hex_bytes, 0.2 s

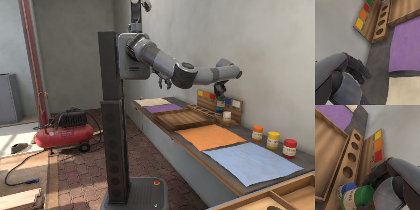R 380 257 1154, 25 97 0, -4 1 100, 36, tips 17 18 124, 26 71 125, 6 71 125, -14 43 56. L 61 281 1722, 5 100 8, -88 1 48, 54, tips 17 -12 124, 27 -82 125, 6 -82 125, -13 -40 67. Base. Camera 1218, 0 25 97, 100 1 0

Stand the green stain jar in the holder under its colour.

8729CF7E77E47FD776C6180080080080080080080080080080080080080080080080080080070C800800800800800800800800800800800800800800800
